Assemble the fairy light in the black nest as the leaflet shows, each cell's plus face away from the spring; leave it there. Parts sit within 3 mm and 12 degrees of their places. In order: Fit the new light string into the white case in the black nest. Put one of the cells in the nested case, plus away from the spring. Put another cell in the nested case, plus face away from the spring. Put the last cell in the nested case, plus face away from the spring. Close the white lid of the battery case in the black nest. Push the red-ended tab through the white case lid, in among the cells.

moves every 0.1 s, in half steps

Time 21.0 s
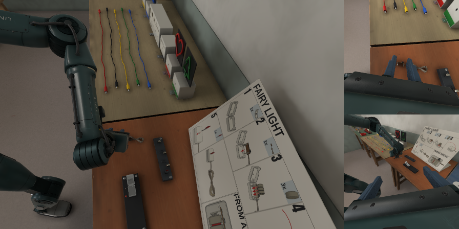C553 R438581217543534584590479463110e357610169 L472640332504571570600501494027e444573358

L502528497e504496491
L501520498e503496492
L500514500e503498492
L500508500
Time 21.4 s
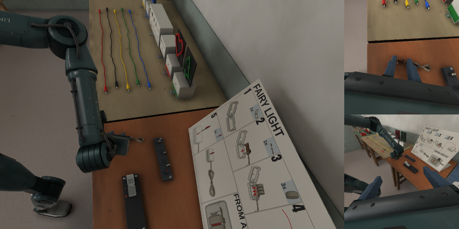C553 R438581217543534584590479463110e357610169 L472644331504572570600501494027e445572356

hold
L500500500
L500500500500500500473
hold
hold
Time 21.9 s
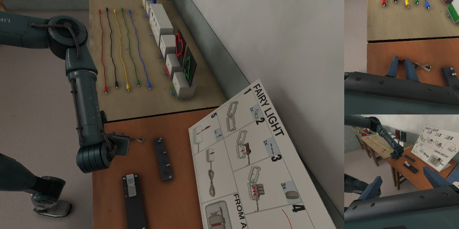C553 R438581217543534584590479463110e358610169 L472644331504572569600501494019e445572356

hold
hold
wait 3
L500478500500502500500e505478504
L500452500500504500500e510452503
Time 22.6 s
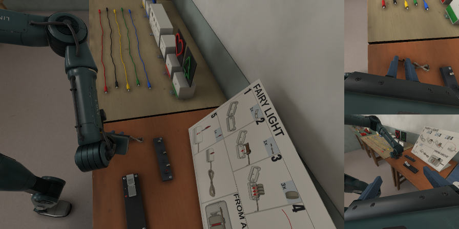C553 R438581217543534584590479463110e358610169 L472641331505572569600501492019e445570356

L500422500500506500500e512420507
L500402500500508500500e510402507
Re498500499 L505392489500512500500e506394495
L511398471502522501500e503418490
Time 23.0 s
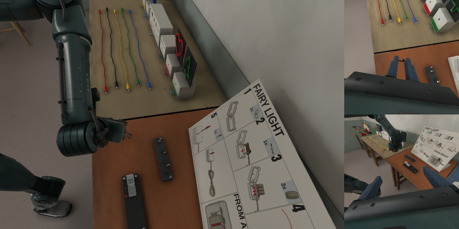C553 R438581217543534584590479463110e357610169 L473620330511572568599500484019e447551357

L524426441503538500500e506454472
L534452413501550498500
L540474398500556500500
L542488395500560500500
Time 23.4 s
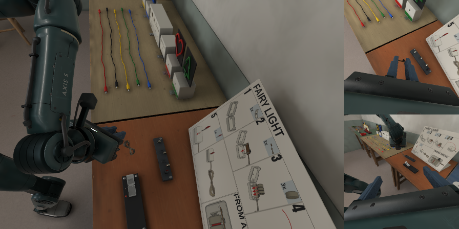C553 R438581217543534584590479463110e358610168 L480610311536572560586500448019e449543348

L544498393500560500500
L541502394500556500500
L542506392500556500500e503494448
L540514395499558502500e501498454
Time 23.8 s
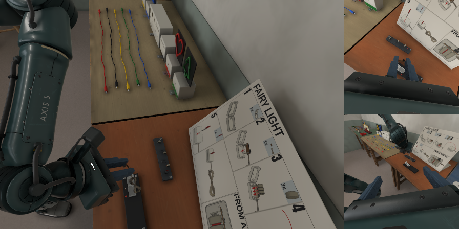C553 R438581217543535584590479463110e357610168 L489611287558572540556501417019e451542336

L534540416497558500500
L526568444497554500500
L510580497498534499500
L492578541500514500500
